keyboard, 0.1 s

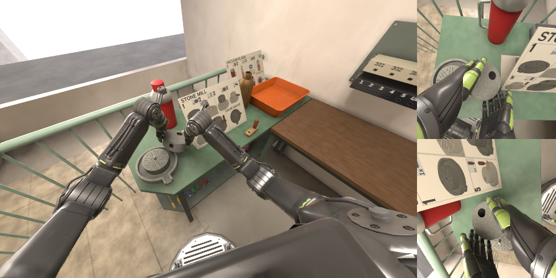R -153 468 460, -88 30 37, 39 90 18, 30, tips 55 104 74, 26 144 95, 3 155 100, -20 146 95, -41 125 83. L -137 468 452, 66 73 15, 72 -56 -42, 29, tips 56 -104 74, 27 -144 96, 7 -153 103, -16 -145 97, -40 -123 85. Base. Head -15 48. Camera 653, 0 75 66, 100 0 0

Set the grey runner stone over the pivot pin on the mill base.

R> a6 r4 s7 i2 q2 l1 x15 index 0 2 -1 middle 0 -1 0 L> a5 r4 s5 i2 q2 l1 x15 middle -1 0 0
